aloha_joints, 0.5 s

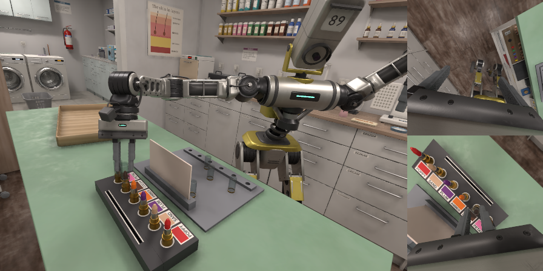R joints 27 85 -15 74 -92 84 -21, 410 -607 110, 29 3 -96, 10 -100 0, 21. L joints -17 136 46 110 138 -92 46, 337 222 305, 0 0 -100, 0 -100 0, 110. Torso joints 325. Base. Camera 884 -457 398, -92 9 -37, 6 99 9
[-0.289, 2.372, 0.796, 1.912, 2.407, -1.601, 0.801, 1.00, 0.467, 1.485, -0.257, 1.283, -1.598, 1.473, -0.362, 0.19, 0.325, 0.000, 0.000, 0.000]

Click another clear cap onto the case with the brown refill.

[-0.289, 2.373, 0.796, 1.912, 2.407, -1.601, 0.801, 1.00, 0.397, 1.523, -0.270, 1.296, -1.540, 1.402, -0.364, 0.00, 0.325, 0.000, 0.000, 0.000]
